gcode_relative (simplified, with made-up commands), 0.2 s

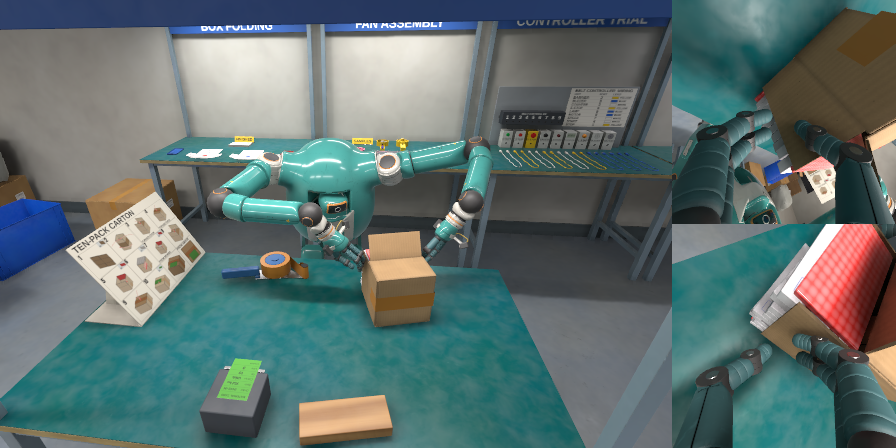R 470 90 123, -7 58 -81, 62 66 41, 24, tips 0 -22 146, 12 17 145, -12 21 146. L 428 317 123, 8 -56 -82, 78 -48 40, 24, tips 0 20 145, 12 -21 147, -12 -21 147. Base. Camera 1409 44 765, -89 -1 -46, -1 100 -1

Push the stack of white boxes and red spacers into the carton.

T1 G91 G1 X0.0 Y0.0 Z0.0 A0.0 B0.0 C0.0 S29.4
T1 M100 (index) 0.0 1.8 0.3
T2 G91 G1 X0.2 Y-2.3 Z-0.1 A0.0 B0.0 C0.0 S32.2
T2 M100 (thumb) 0.0 1.1 0.1
